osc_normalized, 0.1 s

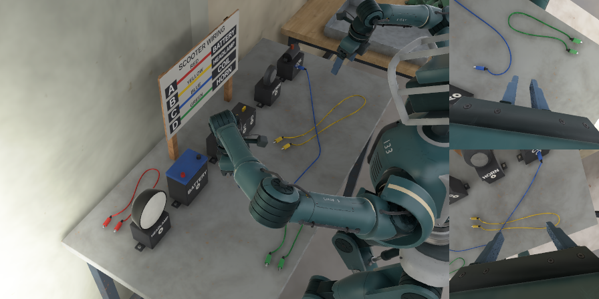R 371 -308 219, 21 -4 -98, -19 -98 0, 88. L 442 219 128, -27 -7 -96, -24 97 0, 25. Base. Camera 54 941 1133, 36 -58 -73, -85 -52 0

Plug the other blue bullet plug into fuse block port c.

[0.000, 0.000, 0.000, 0.000, 0.000, 0.000, -0.61, 0.012, -0.041, -0.018, 0.001, 0.001, 0.116, 0.54, 0.000, 0.000, 0.000]
